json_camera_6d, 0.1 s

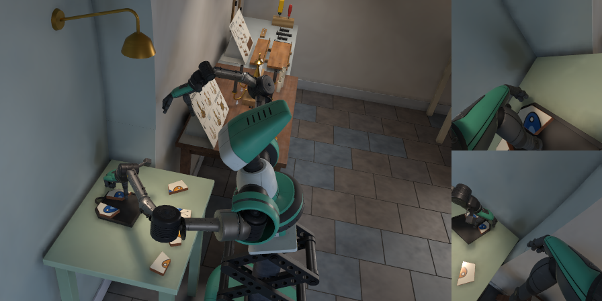R -196 -161 1826, -9 81 59, -99 -13 2, 96, tips 15 -12 123, 21 106 124, 4 106 125, -13 107 122, -28 104 102. L -446 164 1829, -10 77 63, 69 51 -52, 87, tips 15 5 124, 24 -98 126, 7 -98 125, -10 -40 66, -22 -39 59. Base. Camera 1294, 10 -80 -59
{"right": {"position": [-0.196, -0.161, 1.826], "rotation": [-0.094, 0.579, -0.810, -0.992, -0.127, 0.024], "gripper": 0.096, "thumb": [0.015, -0.012, 0.123], "index": [0.021, 0.106, 0.124], "middle": [0.004, 0.106, 0.125], "ring": [-0.013, 0.107, 0.122], "little": [-0.028, 0.104, 0.102]}, "left": {"position": [-0.446, 0.164, 1.829], "rotation": [0.718, -0.382, 0.582, 0.690, 0.506, -0.518], "gripper": 0.087, "thumb": [0.015, 0.005, 0.124], "index": [0.024, -0.098, 0.126], "middle": [0.007, -0.098, 0.125], "ring": [-0.010, -0.040, 0.066], "little": [-0.022, -0.039, 0.059]}, "base": [0.000, 0.000, 0.000]}

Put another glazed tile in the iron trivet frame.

{"right": {"position": [-0.196, -0.160, 1.826], "rotation": [-0.094, 0.579, -0.810, -0.992, -0.127, 0.024], "gripper": 0.096, "thumb": [0.015, -0.012, 0.123], "index": [0.021, 0.106, 0.124], "middle": [0.004, 0.106, 0.125], "ring": [-0.013, 0.107, 0.122], "little": [-0.028, 0.104, 0.102]}, "left": {"position": [-0.426, 0.161, 1.819], "rotation": [0.826, -0.290, 0.482, 0.556, 0.554, -0.619], "gripper": 0.089, "thumb": [0.015, 0.005, 0.124], "index": [0.024, -0.098, 0.126], "middle": [0.007, -0.099, 0.125], "ring": [-0.010, -0.041, 0.066], "little": [-0.021, -0.039, 0.059]}, "base": [0.000, 0.000, 0.000]}
